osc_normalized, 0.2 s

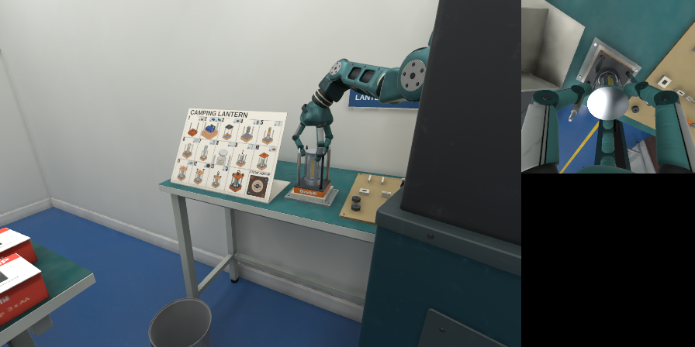R 268 470 138, 0 0 -100, 30 -95 0, 57, tips 0 -37 152, 31 18 152, -32 18 152. Base. Camera -408 41 370, 66 66 -35, 70 -72 -2

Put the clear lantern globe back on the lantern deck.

[-0.001, 0.002, 0.029, 0.000, 0.000, 0.013, 0.19, 0.000, -0.016, 0.001, 0.011, 0.009, 0.001, -0.012, 0.010, 0.001, 0.000, 0.000, 0.000]
